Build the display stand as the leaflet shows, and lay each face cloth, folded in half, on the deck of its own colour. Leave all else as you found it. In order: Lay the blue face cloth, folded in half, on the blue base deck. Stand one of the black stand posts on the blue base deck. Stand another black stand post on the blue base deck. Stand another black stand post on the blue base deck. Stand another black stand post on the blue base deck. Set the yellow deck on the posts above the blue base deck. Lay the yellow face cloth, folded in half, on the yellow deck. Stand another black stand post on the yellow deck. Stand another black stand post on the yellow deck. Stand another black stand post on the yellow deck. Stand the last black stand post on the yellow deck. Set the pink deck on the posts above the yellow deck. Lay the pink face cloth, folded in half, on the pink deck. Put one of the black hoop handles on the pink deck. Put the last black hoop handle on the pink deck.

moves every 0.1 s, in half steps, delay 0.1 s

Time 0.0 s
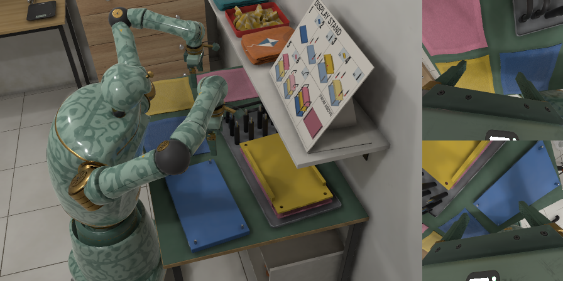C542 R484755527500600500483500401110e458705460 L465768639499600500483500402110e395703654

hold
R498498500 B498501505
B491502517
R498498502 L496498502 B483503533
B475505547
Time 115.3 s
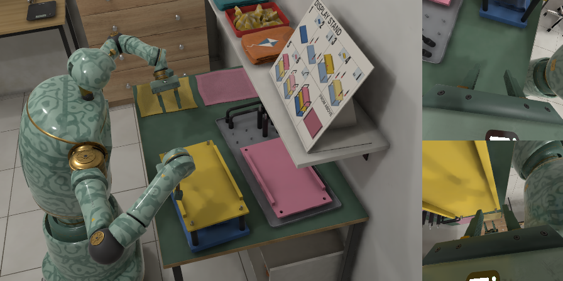C542 R448764505479576562405500468043e415742420 L439781603521579442406501466053e377747687

R501496584483504494500 L491520545519504506500
R501496584483504494500 L491518545519506506500
R502494586483504494500 L491518543519506506500
R501494584485504496503 L491518543519504506500
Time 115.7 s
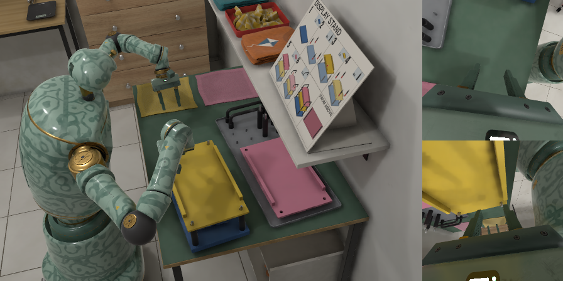C542 R448763523484584551404500471046e436738433 L437785613515587454404501470053e375746687

R499498583485504496500 L491518543521504504500
R499504583483504496500 L491516541519504504500
R497514579485504496500 L492514535515504504500
R494528575487504495503 L495510529513504505500
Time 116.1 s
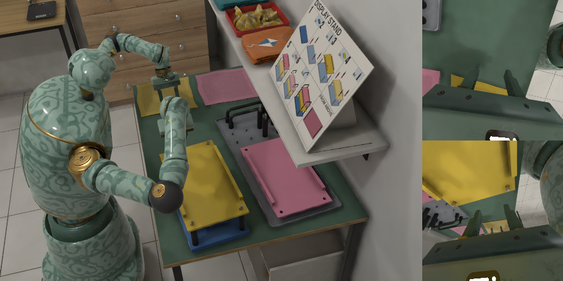C542 R448762544489592538404499474049e452732453 L435790624510594467403501475053e374746688

R494542569489502495500 L496506521510502503500
R493552565492502497500 L496506515506502501500
R491556565492502499500 L496506515506502501500
R489556566492502497500 L496506515506502501500
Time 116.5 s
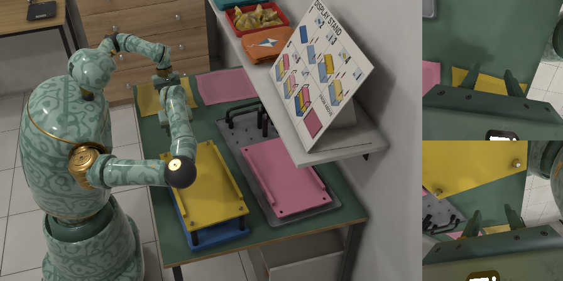C542 R447771560492595530403500476052e460731473 L434792629507596474403501477053e374746688

R491556565492502497500 L496504515506502501500
R491556565492502497503 L496504515506500501500
R491552561492502499500 L497504512506500501500
R492548555492502499500 L497504512506502501500
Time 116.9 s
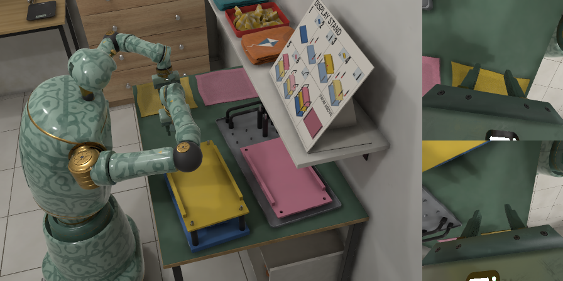C542 R445783575494597523403500477055e463734492 L433793633505598479402500478053e373746688

R495540545494502497500 L497504510504502502500
R496530533 L497502508504500502500
R496520521498500500500
R497512512498500500500 L498500500
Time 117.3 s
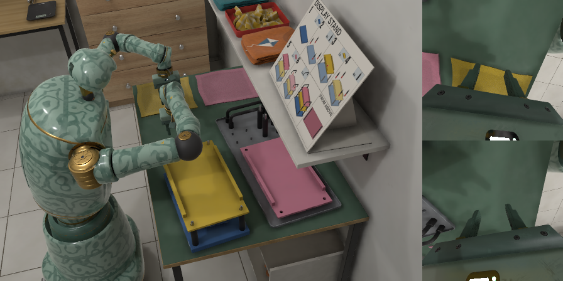C542 R443792585496598518402500479055e463737505 L433794635504598482402500479053e373746688

R499504506
hold
L500498500
hold
hold
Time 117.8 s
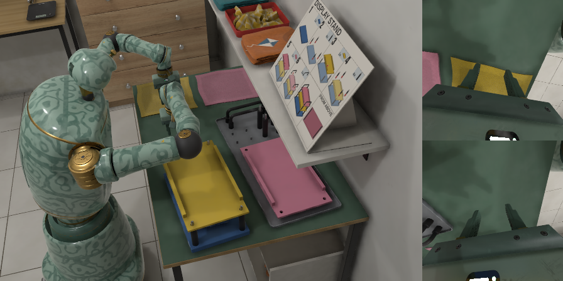C542 R443794587496598517402500479055e462737507 L433795635504598483402500479053e373746688

B500506500
B500516500
B500528500
B500538500
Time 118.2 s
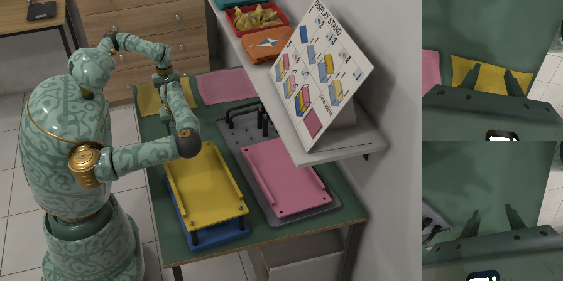C542 R443794590496598517402500479055e462737510 L432794638504598483402500479053e372746691

B500545499
B500551499
B500554500
B500555500
